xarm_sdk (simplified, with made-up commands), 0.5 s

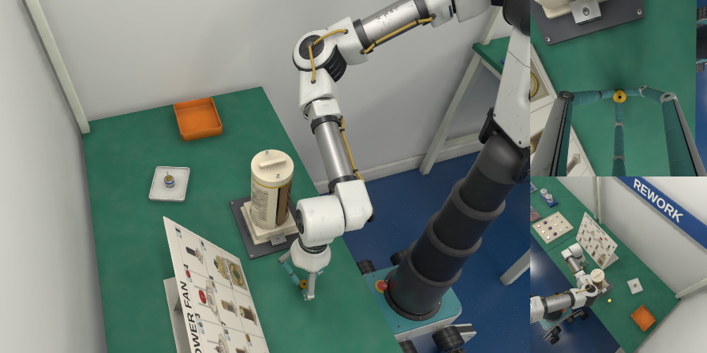R 459 41 28, -1 -1 -100, -74 67 0, 19, tips 0 -15 198, 15 10 200, -13 8 199. Base. Camera 701 428 979, -20 -60 -78, -96 29 3
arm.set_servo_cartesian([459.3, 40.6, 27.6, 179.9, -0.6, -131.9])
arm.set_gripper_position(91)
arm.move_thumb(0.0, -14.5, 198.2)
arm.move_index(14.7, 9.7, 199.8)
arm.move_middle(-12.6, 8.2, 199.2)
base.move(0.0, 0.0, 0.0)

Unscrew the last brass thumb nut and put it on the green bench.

arm.set_servo_cartesian([459.3, 41.9, 13.6, 180.1, -0.2, -132.7])
arm.set_gripper_position(18)
arm.move_thumb(0.0, -7.5, 197.2)
arm.move_index(-5.2, 1.8, 192.9)
arm.move_middle(4.4, 1.2, 193.2)
base.move(0.0, 0.1, 0.0)
